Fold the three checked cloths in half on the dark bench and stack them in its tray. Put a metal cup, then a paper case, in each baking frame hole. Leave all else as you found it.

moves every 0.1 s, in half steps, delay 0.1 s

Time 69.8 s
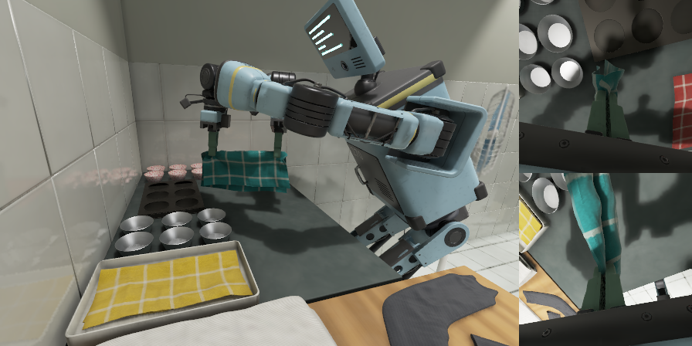C518 R514544425496595468513532594003e524509517 L465544430491600500514502599002e528507383

R471500471496508501500 L470500497503508503500
R475502478498506501500 L473502498501506502500
R485500487498504501500
L496500501
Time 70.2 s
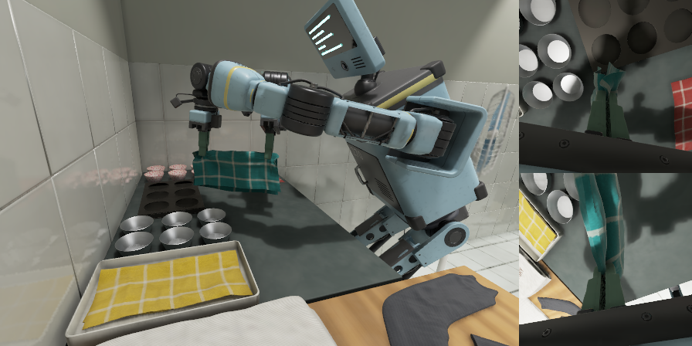C518 R509544420494594467518534592003e524509512 L460544429490599501519501598002e527507386

hold
L500500500502500501500
hold
hold
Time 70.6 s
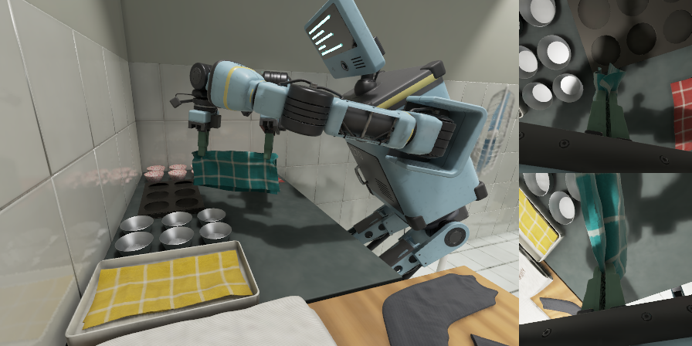C518 R509544420493594466518534592003e524509512 L460544429490599502518500598002e527507386

L500500500
B504501505
B512503516
B523507531
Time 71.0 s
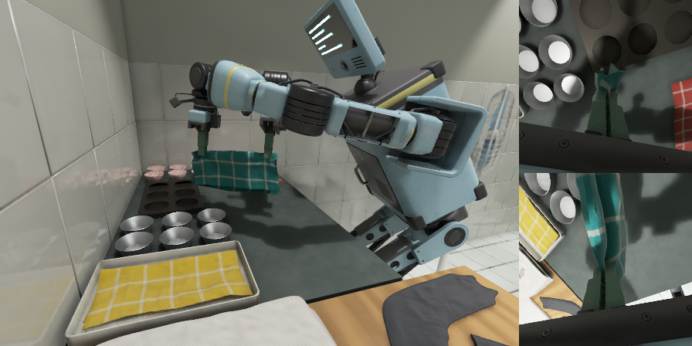C518 R509544417494594466516534593003e521509510 L459544426489599502517500599002e527507383

B533510545
B542513557
B548516566
B552517571
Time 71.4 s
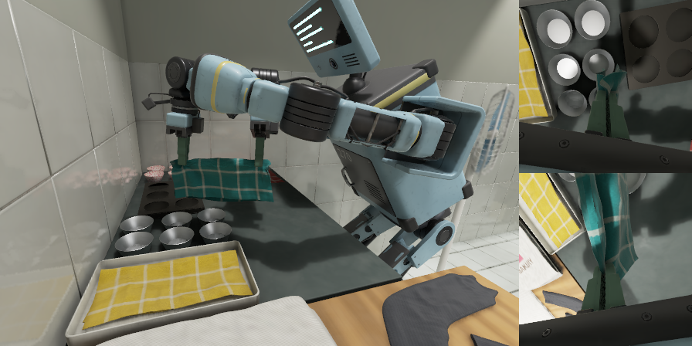C518 R501544393500594466501534594003e499509486 L451544393489599500500500600002e525507362

L499500498 B552517571
B550516568
B545515562
B538512553
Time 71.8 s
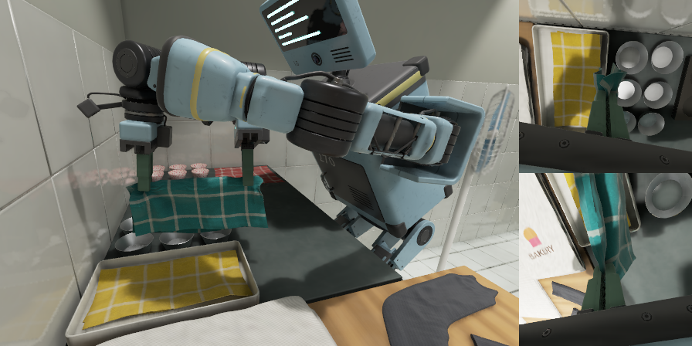C518 R497544360507594467481534592003e476509451 L448545350490599498480500598002e527507335

B528509541
B518506526
hold
hold
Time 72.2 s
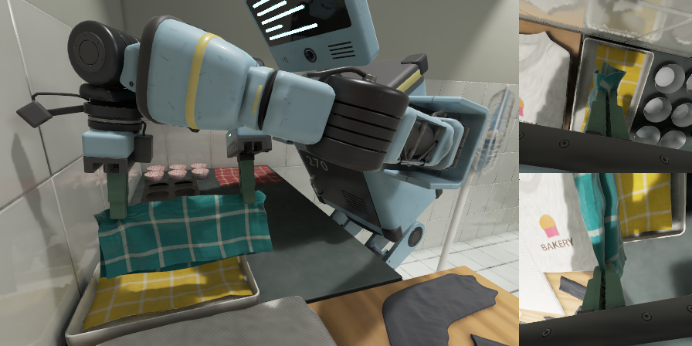C518 R498545346510594467473534590003e470509435 L450545332490599498472499596002e530507324

hold
hold
hold
hold
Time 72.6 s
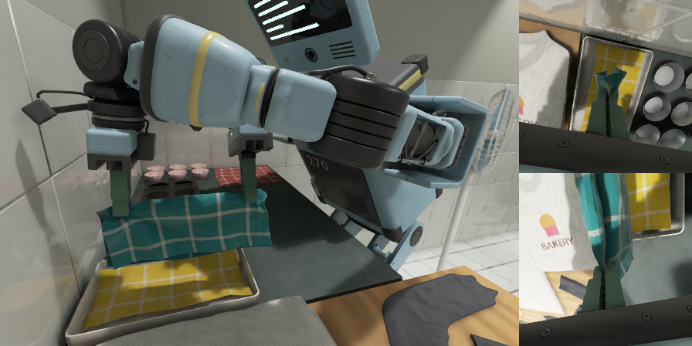C518 R499544347509594467474534590003e470509436 L450544333490599497472500596002e530507325

hold
hold
R500500500
hold
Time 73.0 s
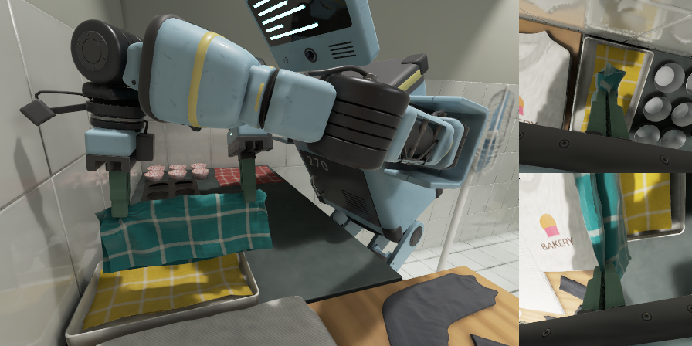C518 R499544347509594467474534590003e470509436 L450544333490599497472500596002e530507325

R497500497 L497500497
R494500492 L494500492
R489502488 L489504486
R486506485 L485506481
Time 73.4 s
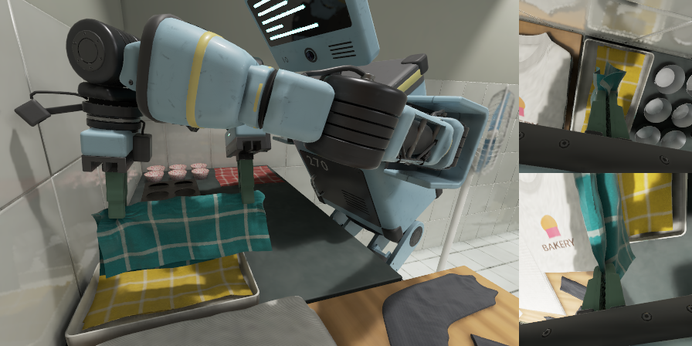C518 R497544345510594467474534590003e471509435 L449545331490599497472500596002e529507326

R483510480 L483508478
R483512478 L481512478
R485516481 L483516478
R486520483 L485520481
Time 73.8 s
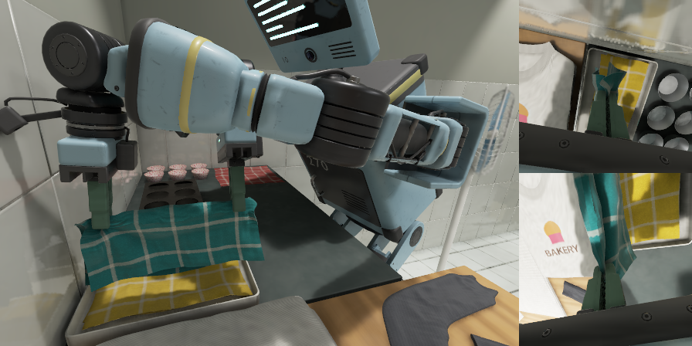C518 R493547341510594467474534590003e472511433 L445547326490599497472500596002e526508329

R488524484 L486524483
R492526485 L490528485
R495528488 L493528488
R498526493 L496528493
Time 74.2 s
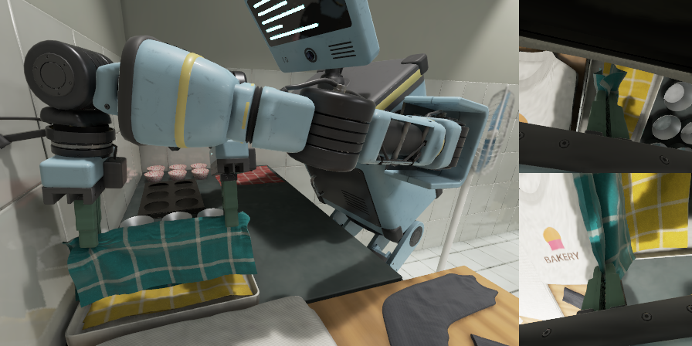C518 R491553338510594467474534590003e474514431 L443553323490599497472500596002e524511331

R499522496 L497524495
R499520498 L499520496500502500500
R501514498 L501512498
hold
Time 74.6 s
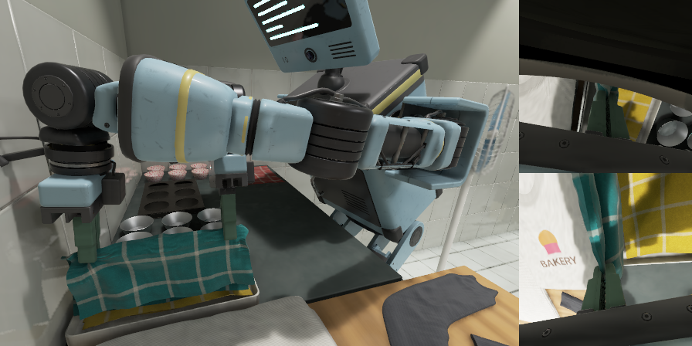C518 R491557337510594467474534590003e474517430 L443557323490599497473500596002e524513331

L500500500
hold
hold
hold
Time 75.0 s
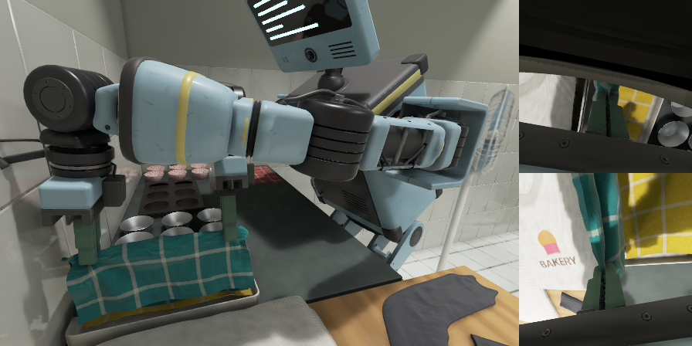C518 R491557337510594467474534590003e474517430 L443557322490599497473500596002e524513331

hold
hold
hold
hold
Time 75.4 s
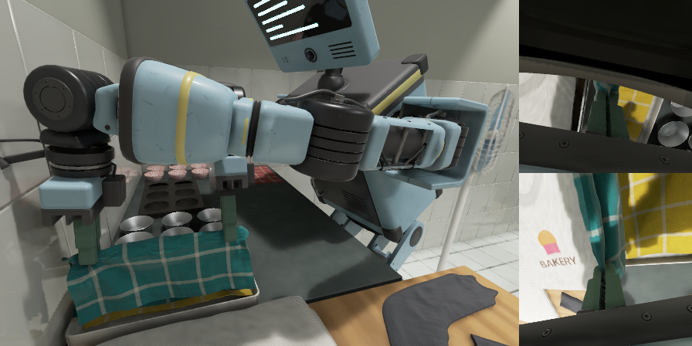C518 R491557337510594467474534590003e474517430 L443557323490599497473500596002e524513331

hold
hold
hold
hold
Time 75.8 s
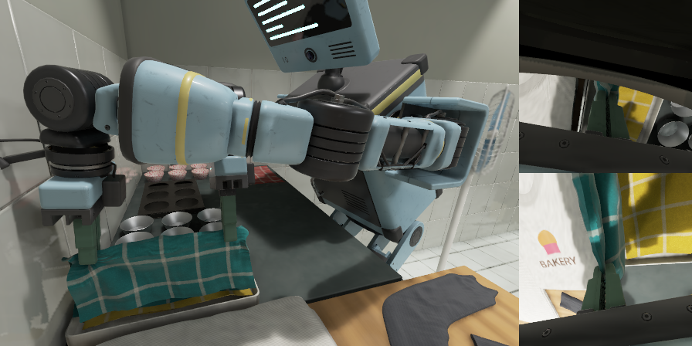C518 R491557337510594467474534590003e474517430 L443557323490599497473500596002e524513331

hold
hold
hold
R499502502 L498502501498500501500
